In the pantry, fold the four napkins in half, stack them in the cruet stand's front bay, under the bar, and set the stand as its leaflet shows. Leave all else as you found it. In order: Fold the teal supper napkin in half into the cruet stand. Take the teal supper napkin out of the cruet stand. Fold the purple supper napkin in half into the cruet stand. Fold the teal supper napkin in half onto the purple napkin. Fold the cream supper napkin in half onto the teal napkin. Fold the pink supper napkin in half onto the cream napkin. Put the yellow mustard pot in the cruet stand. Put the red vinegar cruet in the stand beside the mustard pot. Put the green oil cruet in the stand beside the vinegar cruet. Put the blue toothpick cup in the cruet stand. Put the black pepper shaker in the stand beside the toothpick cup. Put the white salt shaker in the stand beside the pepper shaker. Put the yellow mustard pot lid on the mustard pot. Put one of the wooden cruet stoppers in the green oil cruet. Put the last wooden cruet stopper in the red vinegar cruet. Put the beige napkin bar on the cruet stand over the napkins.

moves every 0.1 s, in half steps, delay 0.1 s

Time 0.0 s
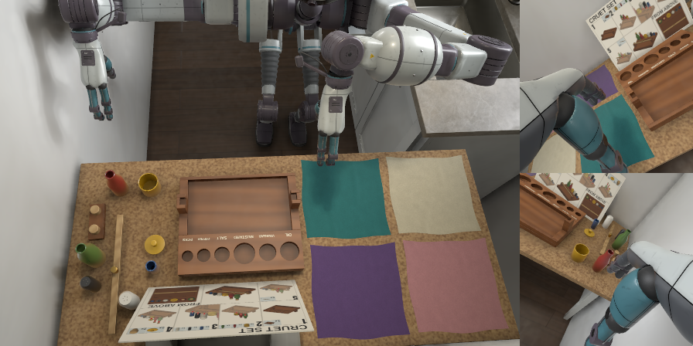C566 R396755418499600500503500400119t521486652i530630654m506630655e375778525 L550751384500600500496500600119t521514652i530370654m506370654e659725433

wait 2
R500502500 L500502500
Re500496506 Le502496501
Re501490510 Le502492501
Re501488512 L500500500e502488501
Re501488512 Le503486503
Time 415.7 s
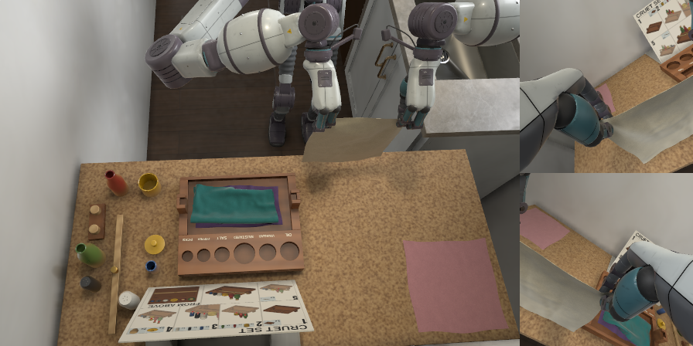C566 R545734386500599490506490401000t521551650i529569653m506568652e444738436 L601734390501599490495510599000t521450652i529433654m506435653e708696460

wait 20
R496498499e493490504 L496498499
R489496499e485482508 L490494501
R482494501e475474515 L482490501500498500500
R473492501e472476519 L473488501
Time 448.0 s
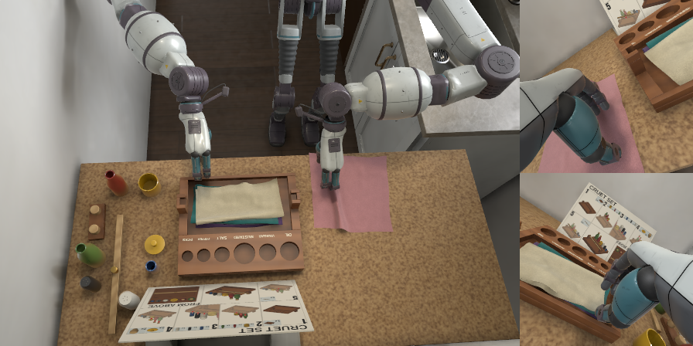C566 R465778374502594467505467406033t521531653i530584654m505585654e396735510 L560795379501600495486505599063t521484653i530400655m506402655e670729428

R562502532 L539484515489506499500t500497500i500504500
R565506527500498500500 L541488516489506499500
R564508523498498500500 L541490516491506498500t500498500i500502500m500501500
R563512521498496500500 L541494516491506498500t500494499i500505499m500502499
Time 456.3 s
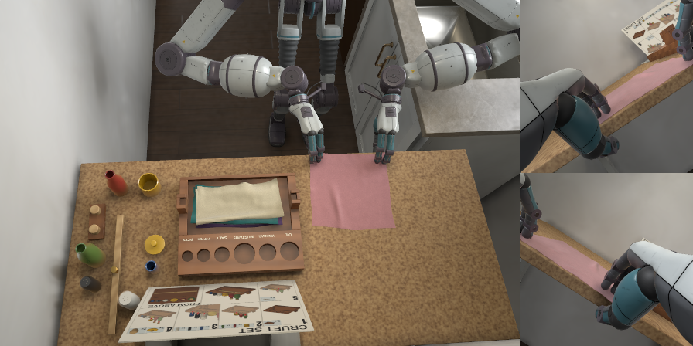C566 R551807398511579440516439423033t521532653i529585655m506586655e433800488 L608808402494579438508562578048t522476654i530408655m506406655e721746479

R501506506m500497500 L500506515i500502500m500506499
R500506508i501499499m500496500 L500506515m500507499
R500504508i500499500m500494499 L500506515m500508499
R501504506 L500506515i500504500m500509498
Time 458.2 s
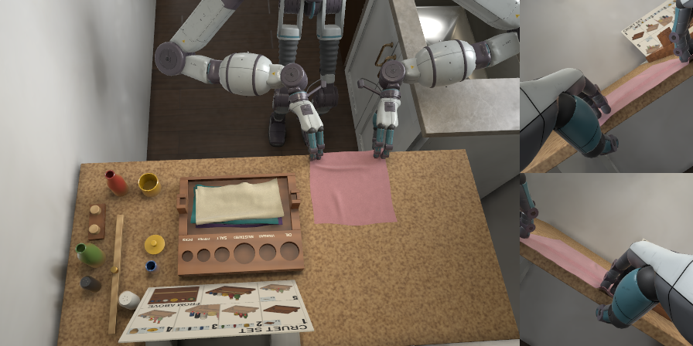C566 R551807401512579440516439423028t521536653i530583655m506585654e432800490 L608807406494579439508562578041t522469654i530409655m506407655e722747481

R499498496t500501500i500497499m500501500 L501498496t500499499i500504499m500503499
R501498496t500502499i500495499m500499500 L500496494t500496498i500508499m500505499
R501496496t501506498i500493498m500498500 L499496494t499499500i500503500m500503500
R499496496t500501500i500498500m500499501 L499496496i500505500m500505500
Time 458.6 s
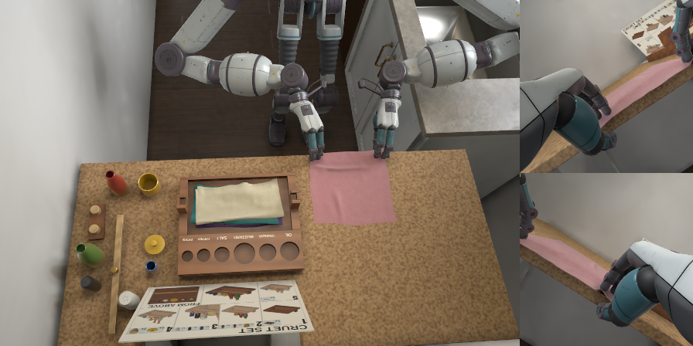C566 R551806400512579440516439422022t522539652i530578654m506584654e433800489 L608807405494579439508561579030t522464652i530414654m506411654e722746481

R499498496t500500501i500499501m500496501 L501496496i500504500m500507500
Ri500500501 L501496496t500497500i500505500m500510500
Rm500495500 L501498496i500505500m500505500
R500502500t500501500i500497500m500499500 L499500496i500505500m500506500
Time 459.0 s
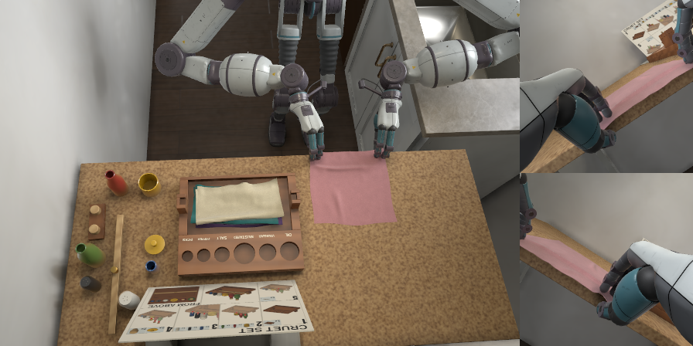C566 R551806399512579440516439422019t522539653i530577655m506580655e433800488 L608806404494579439508561579022t521462653i530419655m506418655e722746480

R500504500t500506499i500495499m500498499 Li500501499m500502499
Rt499500500i500500499m499497500 L500502498t501493498i500504499m500504499
Rt500499500i500501499 Lt500499500i500502500
Lt500498499m500503499
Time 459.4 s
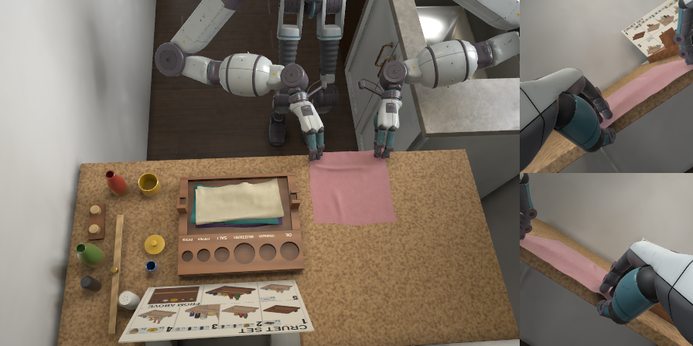C566 R551806399512579440516439422017t521541653i530576654m506579655e433800488 L608805404494579439508561579015t522457652i530423654m506420655e722746480

Rm500497499 Lt500494499i500504499m500504499
Lt501489497i500507498m500506498
Rm501496499 Lt501491498
Lt500497499i500505499m500504499
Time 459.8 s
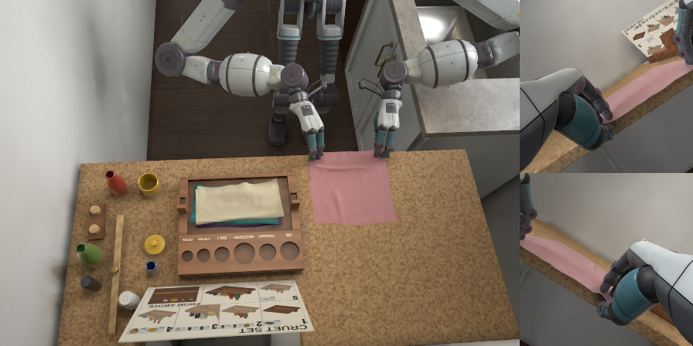C566 R551806399512579440516439422018t521540653i530577654m506579655e433800488 L608805404494579439508562578008t522452651i530424654m506422654e722746480

R500506500m500496499 L500506502t500502501i500502500m500503500
R500506500
Rm500495498
Lt500501500
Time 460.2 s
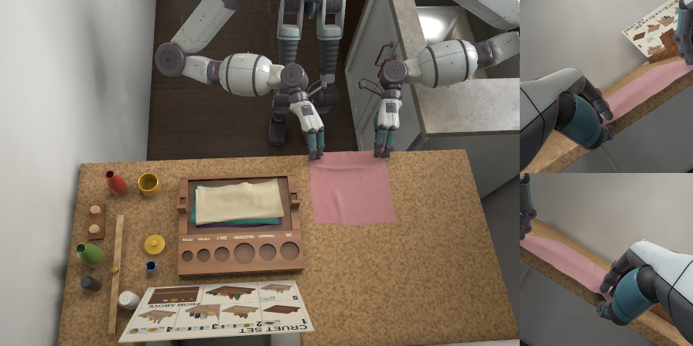C566 R551806399512579440516439422018t521540653i530577654m506579655e433800489 L608805404494579439508562578011t522454652i530424654m506421655e722746480

Rm500494498 Lt500502501i500502500
Li500501500
Rt500501501m500497499 Lt500501500i500502499
Rt500504500i500497500m500498499 Lt500495498i500505498m500506498
R499506502t500505500m500499499 L500506500t501491497i500508498m500507498
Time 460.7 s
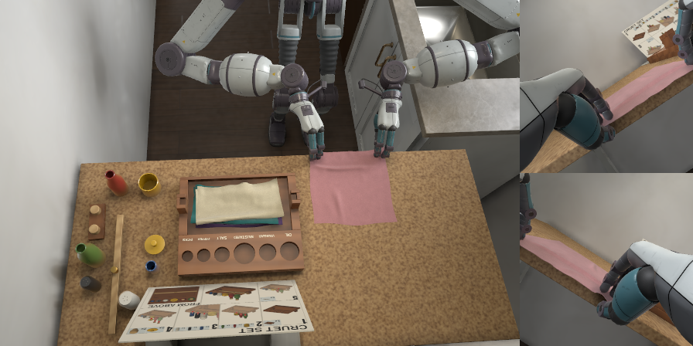C566 R551806399512579440516439422017t522541654i530576654m506579655e433800489 L608805404494579439508562578011t522454652i530424654m506421655e722746480

R499504504t500506500i500497501 L501506504t500491498i500508498
R499502504i500495500 L501506506t500496499i500506498
R499500504t500504500i500493500m500499500 L500506508t500502500i500503499m501504498
R499500504t500505500i500497499 L500504508t500502500m501505498
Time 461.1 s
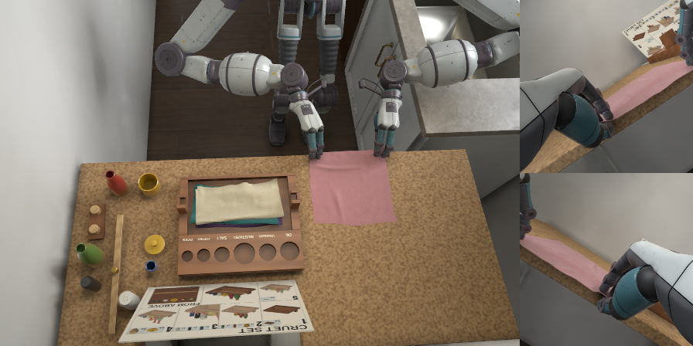C566 R551806400512579440516439422011t522546654i530576656m506579654e433800489 L608805404494579439508562578006t522450651i530425654m505422655e722746481

R501500504t500505500 L500502508i500503499
R501498504t500505500 Lt500499500i500504499
Rt500505500 L499500504t500498500i500505499
R500496500t500503499i500496499m500498499 Lt500497500m500505499
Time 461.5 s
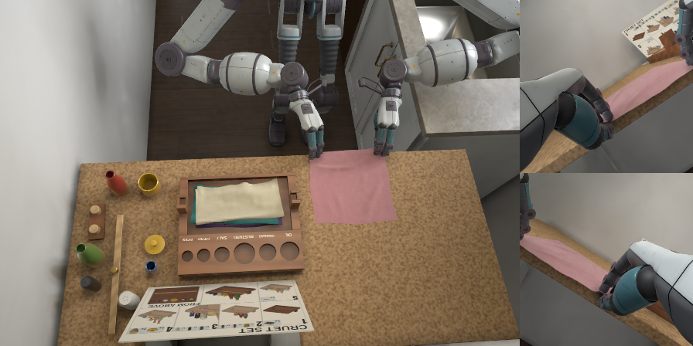C566 R551805401512579440516439422004t522552654i530574655m506579655e433800489 L608805405494579439508561578005t522451651i530426654m506424655e723746481

Rt500507497i499493498m500496499 L500498502i500505499m500505499
R500498500t501511495i499491497m500495498 Lt500496499i499505499
Ri499491497 Lt500495498i499506498m500505498
Ri500491497m500497499 Lt500494498
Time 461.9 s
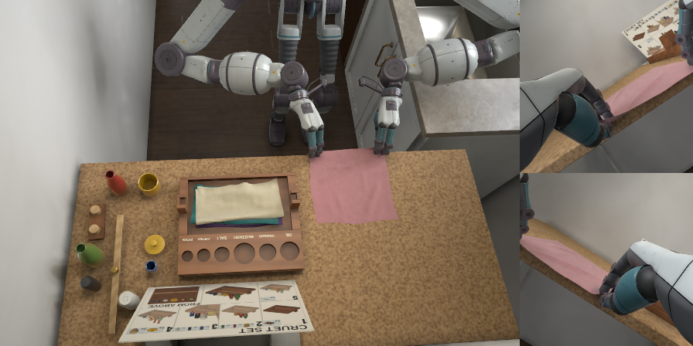C566 R551805401512579440516439422000t521555652i529573654m506575653e433800489 L608804405494579439508561579000t522448651i530428654m506427654e723746481

R500500500 Li500506498
hold
Li500507498
hold
Lm500502500
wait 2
Lt501500500i500505499m499500500
Lt500502501i500503499m500499500
hold
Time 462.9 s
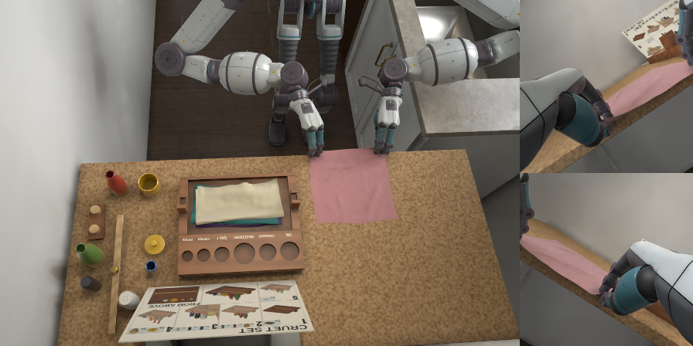C566 R551805401512579440516439422000t521555652i530573654m506573653e433800489 L608804406494579439508561579000t522449651i530428654m506430653e723746481

R500496500 L500498500502500500500
R500490498502500500500 L500492498504500499500
R501480496504502501500 L501482496506500500500
R501474496506502500500 L500474494508498500500t500498499m500501500
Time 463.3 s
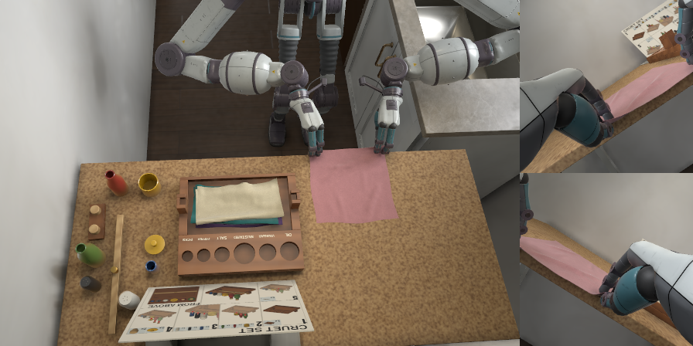C566 R551803401511580441515440421000t521556652i530573654m506573653e433799487 L608803405494581441508559580000t522449652i530430653m506429653e723744481

R502464491511502501500 L499462490510498499500t500499500i500501500e499468488
R501458487513502501500 L499456486512498499500
R500454484515502502500e517478444 L499452482514498499500
R501454481515504502500e518476442 L499456480516498498500
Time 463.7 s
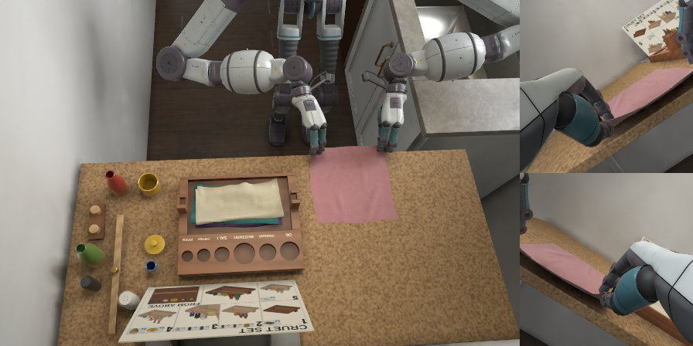C566 R551795398510585448514447416000t520556652i530573654m506573653e436797479 L608795403495585448507552585000t522449652i530430654m506430653e723738479

R501454481514504505500e523478443 L498454478514496499500
R501456481516502504500e524480447 L499454480514496499500t500497499i500503499m500501500
R502454483515502502500e524480447 L499454482514496499500t500499500i500501500m500500501
R500452485513502503500e524476449 L500452484512496499500t500498499i500502499
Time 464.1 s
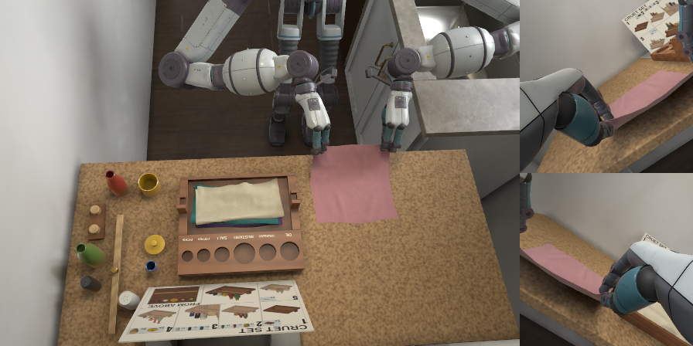C566 R551785395507590457513457411000t520556652i530573654m506573653e441792467 L608785399498590457505543590000t522449652i530431654m506430654e722730475

R500454485511502503500e523476453 L500454485512496499500t500499500i500501500
R500454485511502501500e524476455 L500452485512498499500i500502500m500501500
R499454488511504501500e524476455 L499454486510498499500
R499454488511504501500 L499454486510496499500
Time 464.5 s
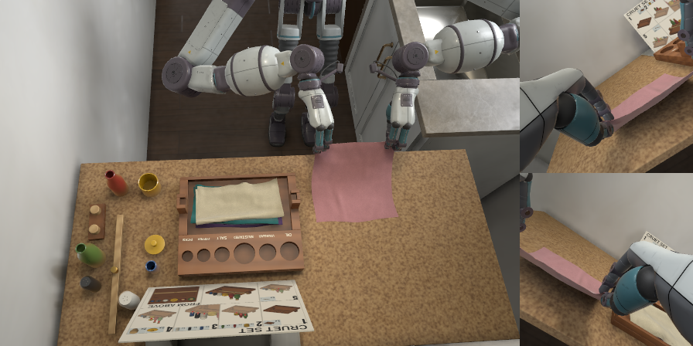C566 R551776392505593464512464407000t520556652i530573654m506573653e445787458 L608776396499593464503536593000t522450652i530431654m506431654e721723473

R501452487511502501500 L499452488510496499500t500498499i500502499
R499454488511502501500 L499452488510496499500
R499454490509502502500 L499454488510496499500t500497499e493466487
R499452490509502502500e523468461 L497452488511498501500m500501500e491464490
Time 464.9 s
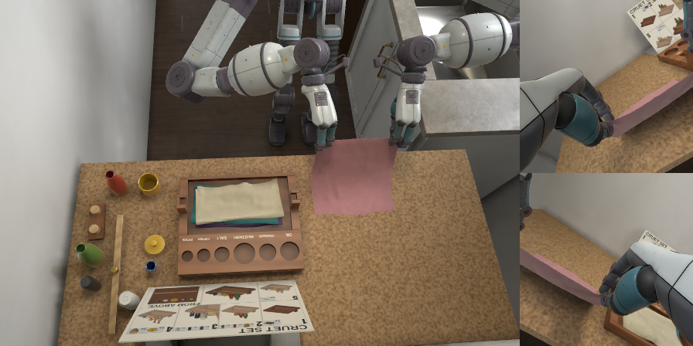C566 R551766390504596471510471405000t520556652i530572654m506573653e450782449 L608766394500596472501528596000t521449652i530431654m506431654e719717470

R499452490511502503500 L498452490510498499500e491468490
R498450490511504501500 L499450490510496499500e491466490
R498458492511502501500e510452466 L500458492510496499500
R500452492509502502500e497430464 L498450490508496500500
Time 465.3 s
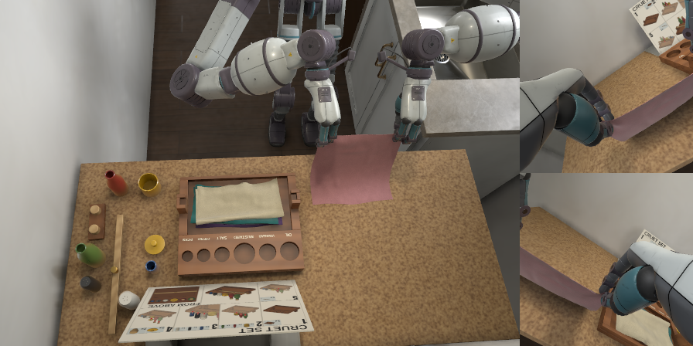C566 R551756388502598478509478403000t520556652i530572654m506573653e454774442 L608756392500598478499522598000t521449652i530431654m506432654e717710468

R498454492511502501500e491424465 L496454493510496499500
R496452493511502501500e491424471 L498450492510498499500
R496452493509502502500e488424476 L496452493508498500500
R497452495506502500500e485424481 L497452495506498500500
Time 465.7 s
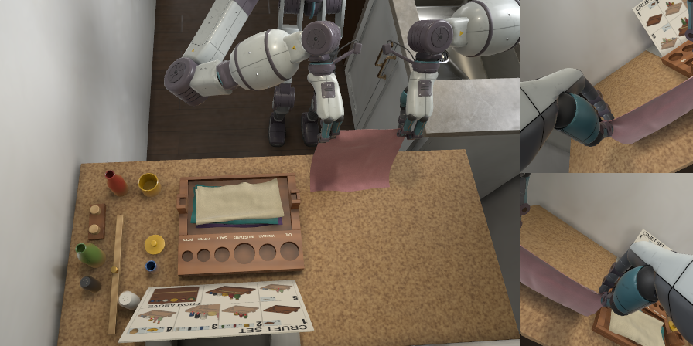C566 R550746387501599485507485401000t520556652i530572654m506573653e452758435 L607746390501599485497515599000t521449652i530431654m506432654e714704466

R493454498506502500500e481426488 L493456496506498500500
R489454499506500500500e480430493 L491454496506498500500
R489460497504500499500e481442499 L489462499504498501500
R489472497504500499500e484458500 L489472499
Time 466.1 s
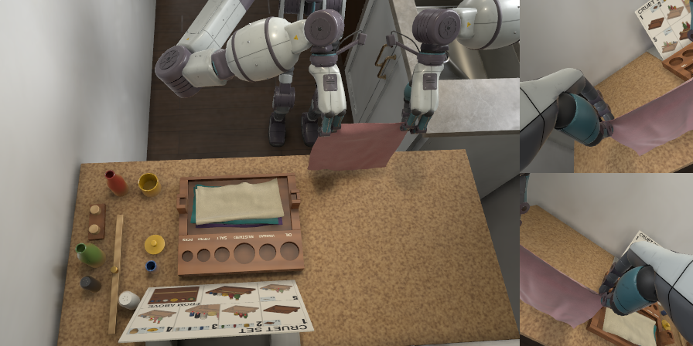C566 R548737387500599489506489401000t520556652i530572654m506573653e448744434 L605738390500599489495510599000t521449652i530431654m506432654e712699463

R493478498e486464501 L491478498502498500500
R496488501e488472503 L496488499
R496492501e493482504 L498492499
R498498500
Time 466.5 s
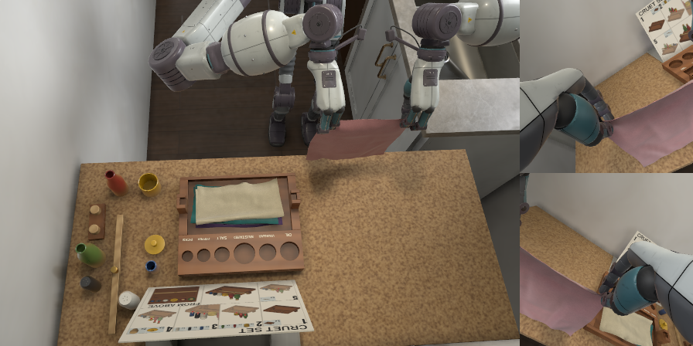C566 R547734387501599490506490401000t520556652i530572654m506573653e446738434 L604734390500600490494510599000t521449652i530431654m506432654e710697462

hold
hold
L500500500
hold
